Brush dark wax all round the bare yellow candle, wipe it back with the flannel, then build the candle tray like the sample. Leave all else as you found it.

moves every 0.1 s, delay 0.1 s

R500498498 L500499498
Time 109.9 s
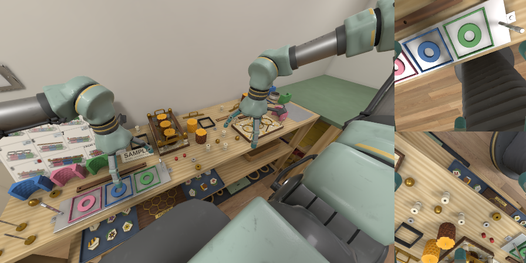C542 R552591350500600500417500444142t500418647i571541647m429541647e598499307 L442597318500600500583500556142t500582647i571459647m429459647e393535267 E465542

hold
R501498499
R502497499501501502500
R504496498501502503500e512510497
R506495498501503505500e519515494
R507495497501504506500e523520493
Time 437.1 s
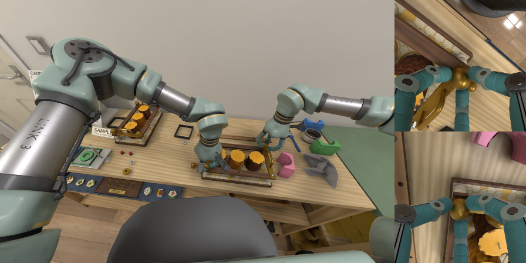C545 R579618341500600500449500414023t500480646i518506646m483511646e627548290 L511618317500600500450500413024t500520646i516489647m481492646e448528318 E496545

Rm499501500
Li502499500m499499500
Rt500499500i501502500m498501500 Lt500501501i503500501m499499501
Rt500498501i501503500m498500500 Lt500502501m499498501
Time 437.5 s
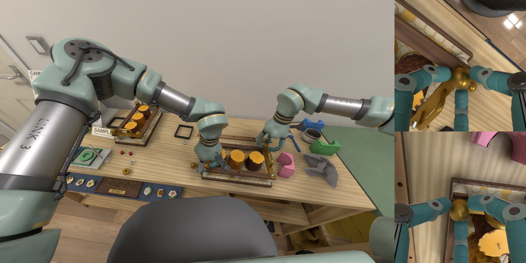C545 R579618341500600500449500414026t500479645i519508646m482512646e627548290 L511618317500600500450500413027t500521645i518488646m481491646e448528318 E496545

R499498500501496500500 L499498498501496500500
R499498500501489500500i501502501m499500501 L499498498501488500500i501500500
R499498499500476500500 L499498499500476500500i501500500
R499498498500462500500 L499499499500462500500
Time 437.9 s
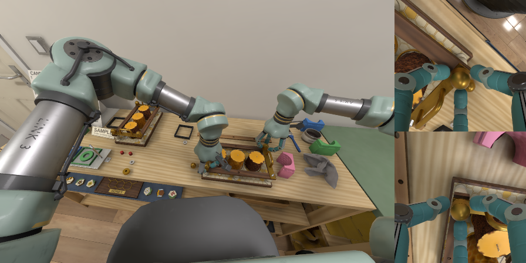C545 R579618341500600500456500410030t500477646i520511646m480512646e627548290 L511617317500600500457500410029t500523646i519488647m480489646e448527317 E496545

R499498499500452500500i500501500 L499499499500452500500m500499500
R499498499501447499500 L499499499500447500500
R500498499501451499500e497491502 L499499499500451500500
R499498499500461500500 L499499499500461500500
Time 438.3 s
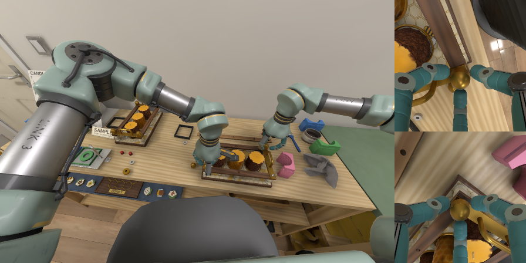C545 R579618341500600501514501401030t500477646i520512647m480512647e627546290 L511617317500600500515500401030t500523646i520488647m480488646e447529318 E496545

R499498499500474500500 L499499498501474500500
R499499499500486500500 L499499499501486500500
hold
hold
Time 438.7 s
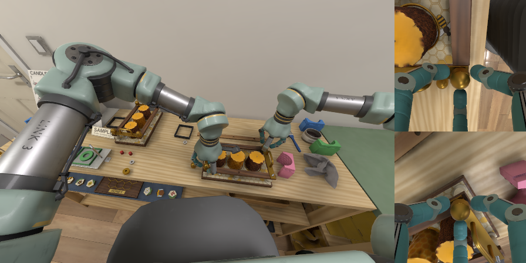C545 R579617341500600500536500407030t500477646i520512647m480512647e627544290 L511617317500600500537500407030t500523646i520488647m480488646e447530318 E496545

hold
hold
Rt500504500i496497500m505497500 Lt500496500i496503500m504502500
hold
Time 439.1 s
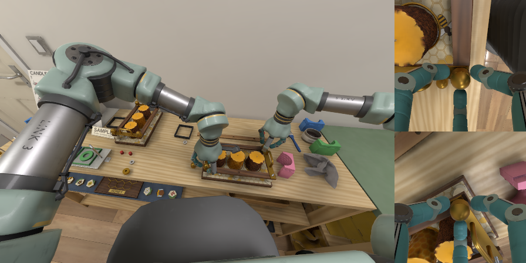C545 R579617341500600500537500407030t500477646i520512647m480512647e627544290 L511617317500600500537500407030t500523646i520488647m480488646e447530318 E496545

Rt500504500i495497500m505497500 Lt500496500i495503500m504502500
Rt500504501i495497500m501499500 Lt500501500i495503500m504502500
Rt500504498i494497497m507496496 Lt500496498i494503497m505503497
Rt500513493i482490489m519489489 Lt500486493i483510489m517510490
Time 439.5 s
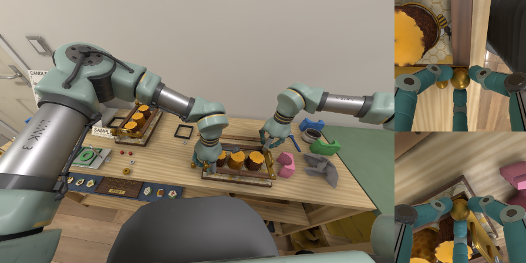C545 R579617341500600500536500407022t500481647i516509647m484510647e627544291 L511617317500600500537500407022t500520646i516491647m484490647e447530318 E496545

Rt500517490i477487484m524486484 Lt500477488i473516480m526515481
Ri478488486m523487485 L499498498t500476487i470517478m529516479
Ri479489487
Rm522486486
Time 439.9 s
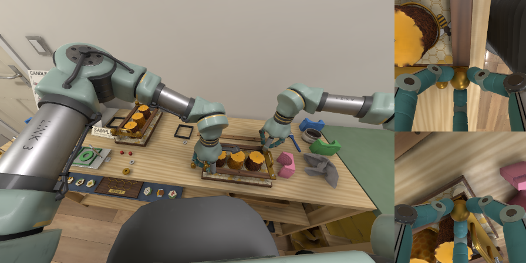C545 R579618341500600500536500407019t500482646i515508646m485509646e626544290 L511618317499600500537500407019t500517645i515492646m485492645e447530318 E496545

R499497499500502500500 L499497499500502499500
R499497499500506500500 L499497499500506499500
R499497499500512500500 L499498499500512499500
R499497499500519500500t500518490i476488484m524484483 L499498499500519500500
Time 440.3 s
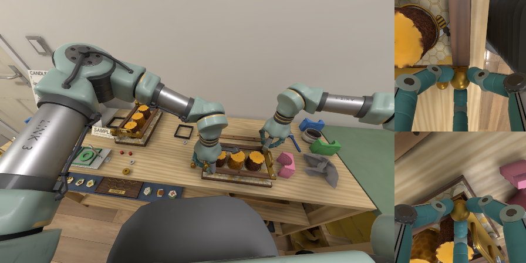C545 R579618341500600500531500405019t500482646i516507646m486510646e626544290 L511618317500600500532500405018t500517645i515491646m485492645e446530318 E496545

R499497499500527500500t500520489i472487482m527482481 L499498499500526500500
R500497499500533500500t500523487i469487479m528480478 L499498498500532500500
R500497499500537500500i468489479 L498497498500537500500i474520478m531511480
R500497499500539499500t500522487i467491479m526478478 L498497498500539500500
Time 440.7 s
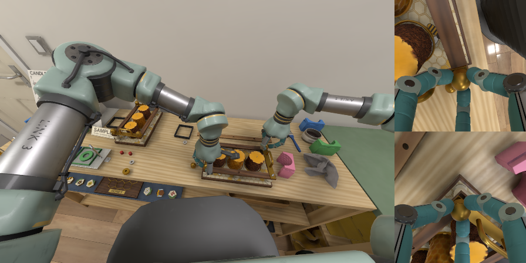C545 R579618341499600500504500400018t500483645i517503646m488512646e627545290 L511618317500600500505500400018t500517645i512489646m482496645e447529318 E496545

R500497498500538499500i466493479m525476478 L498497498500538500500i476522479m533509479
R500497498500534500500t500520488i465494478m524473478 L498498498500534500500
R500497498500528500500 L499497498501528500500t500479488i477524478m534508479
R499497499500521500500i464496478m523471477 L499497498501521500500
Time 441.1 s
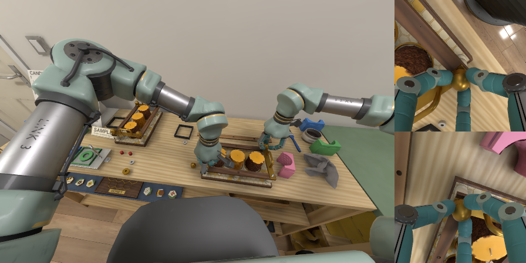C545 R579618341500600500464500407018t500485644i518503645m489514646e627547290 L511618317500600499464499407018t500516645i511488646m482496645e447528317 E496545

R499497499500514500500 L499498498500514500500i478525478m535506479
Ri464498479m522470477 L499498498
Li478526478m536504478
Ri464500480m521468477
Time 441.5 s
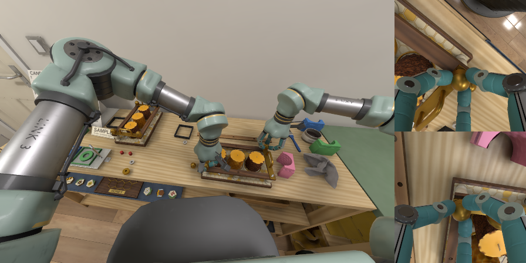C545 R579617341500600500450500414017t500485644i516502645m489514646e627548290 L511618317500600500451499413018t500516645i511488646m482496645e447528318 E496545

Lt499480488i478527478m536503478
Rt501519490i465502480m521467476
Rt501514493i472500485m520474482 Lt499484492i480521483m530505484
Rt500505498i492499497m507492496 Lt500495498i493508496m510502496
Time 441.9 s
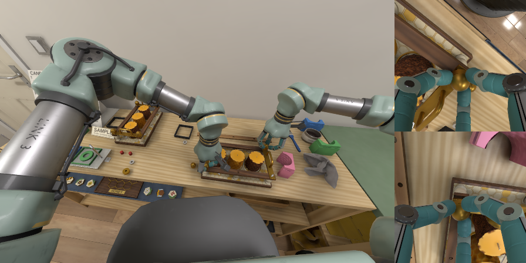C545 R579617341500600500449500414016t500485644i515502644m488513646e627547290 L511618317500600500451499413018t500516645i511488646m482496646e447528318 E496545

Rt500499500i502501501m500501500 Lt500501500i501500500m499500500
Rt500498500i503501501m498501500 Lt500502500i502499500m499499500
Rt500497500i503502501m497501500 Lt500503500i503499500m498498500
Rt500497500i503503501m496501500 Lt500503500i503499500
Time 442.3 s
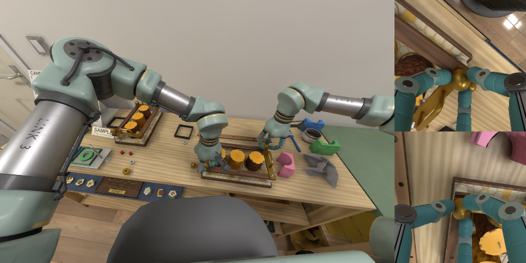C545 R579617341500600500449500414022t500482645i518502645m487516646e627547291 L511617317500600500450499413024t500519645i514486646m479495646e448528318 E496545

Ri503503500
Rt500500499
hold
hold
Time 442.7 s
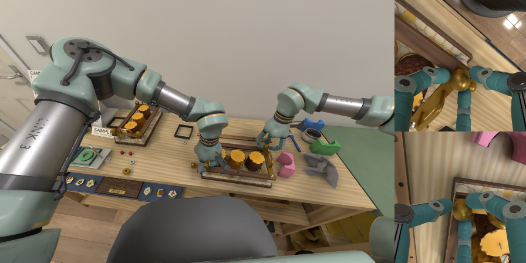C545 R579617341500600500449500414026t500481644i521504645m484517647e627548290 L511617317500600499450499413028t500521645i516485646m478494646e448528317 E496545

hold
Ri499500500
hold
hold
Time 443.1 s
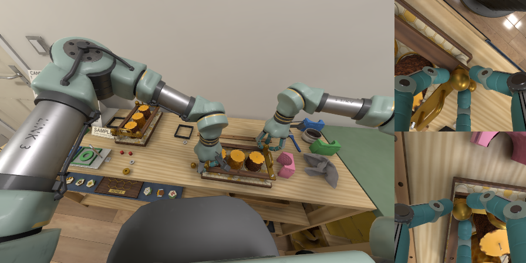C545 R579617341500600500449500414026t500481644i521505645m484517647e627548290 L511617317500600500450499413028t500521645i516485646m478494646e448528317 E496545

R499497499 L499497499
R499490499 L499490498
R499482499 L499482498
R499475499t500499501i501502500m498500500 L499476498t500501500i504501500m500497500
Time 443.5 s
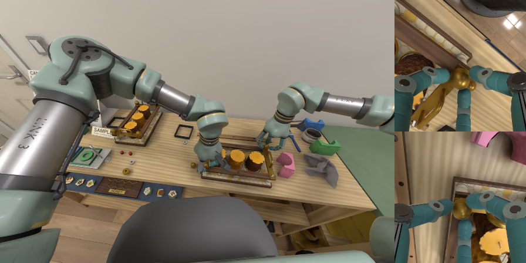C545 R579616341500600500449500414026t500481644i521505645m484517647e627547290 L511616317500600500450499413028t500521645i516485646m478494646e447527317 E496545

R499475498t500497502i501504501m496498500 L499475499t500502501i504502500m500496500
R499482499t500496502i501505501m496497500 L499482499t500503501i504502500m500496500
R499490499t500496502i500505501m497497500 L499490499m500497500
Rm498498500
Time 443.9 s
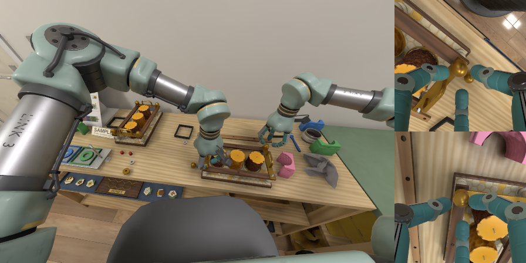C545 R579609341500600500449500414030t500478646i521509646m480514647e627544290 L511609317500600500450500413031t500523646i520487646m478490646e446522316 E496545

Li501500500
Rt500499500
Rm500499500
R499495498500499500500t500498500i501501501m499500500 L497496499t500501500i501500500m500499500
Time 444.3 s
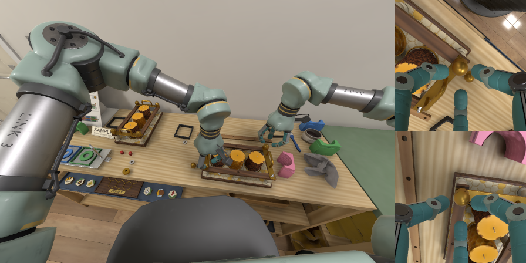C545 R579609341500600500449500414032t500476647i521511646m479513647e627544290 L511609317500600500450499413033t500524646i521487646m478489646e446522315 E496545

R499489498500497500500 L492490500501498500500
R498487497501490500500i501501500 L479488501501495500500t500501500i501500500
R497489496501481499500 L460490503501489500500
R495493493500470499500 L440495505501484500500
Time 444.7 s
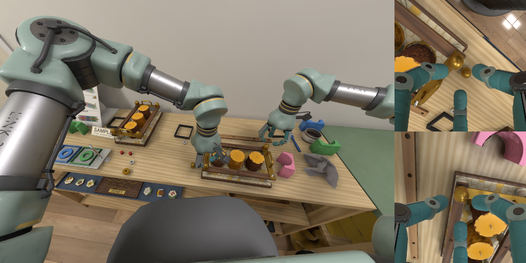C545 R579606341500600500455500411035t500474647i522512647m478513647e627543289 L507606318500600500453500412034t500525646i522487646m479488646e443520315 E496545

R494494492500462499500e498492501 L425497507502480500500
R493495492500456500500e498490500 L417498508502477500500
R493495492500454500500 L414499508502476500500
R494496491500453500500 L414499508502476500500
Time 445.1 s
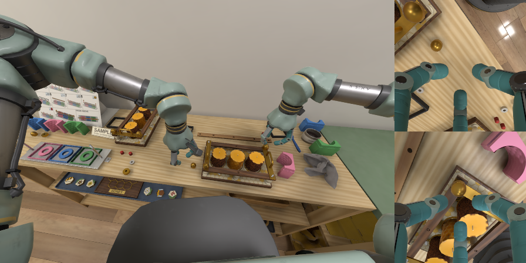C545 R577605339500600500497500400035t500474647i522512646m478513647e627541289 L483606321500600502474502403034t500525646i522487646m479488646e423519311 E496545

R494496491500453500500 L414499508502476500500
R494496491500453500500 L414499508502476500500
R494496491500453500500 L413499508502475500500
R494495491500453499500 L413499508502475500500
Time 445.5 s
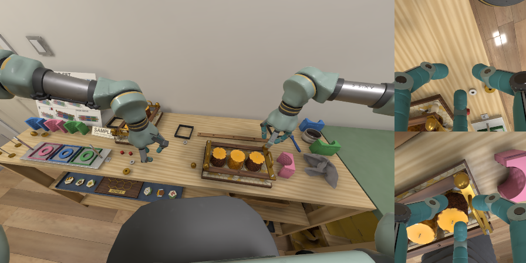C545 R576604336500600500548500413035t500474647i522512646m478513647e627538288 L455606325500600504502504400034t500525646i522487646m478488646e397520299 E496545

R494495491500453499500 L413498508503476499500e443520450
R494496491500453500500 L413498508502476499500e447529450
R494496491500453500500 L413499508502476499500e453531451
R495496492500455500500 L413500508502476500500e462531455
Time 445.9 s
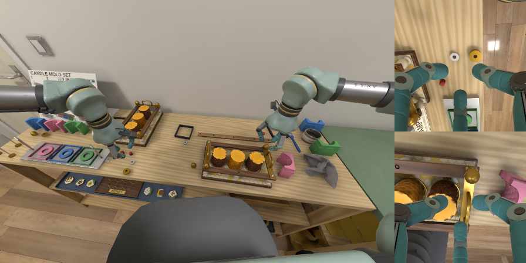C545 R574603333500600500590500456035t500474647i522512646m478513647e627536288 L423605329500600507533507406034t500525646i522487646m478488646e373529278 E496545

R495496493500460500500 L414499508502476500500e469528458
R496497494500467500500 L414498508503476499500
R498498495500476500500 L414498508503476499500
R499498496500484500500 L413498508503476499500
